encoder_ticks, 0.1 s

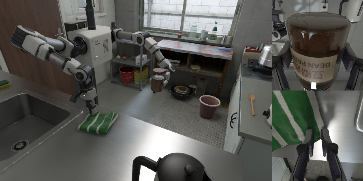R joints 158 63 110 -76 -54 113, 461 -516 26, 12 -1 -99, -99 0 -12, 13. L joints 100 -17 51 103 -80 48, 678 -147 89, -1 -100 0, 100 -1 0, 80. Torso joints 643. Camera 1020 -1051 582, -41 76 -50, 88 48 1
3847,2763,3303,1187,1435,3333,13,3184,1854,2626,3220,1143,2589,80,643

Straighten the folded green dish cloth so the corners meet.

3837,2748,3297,1199,1451,3329,10,3186,1854,2629,3222,1142,2587,70,644
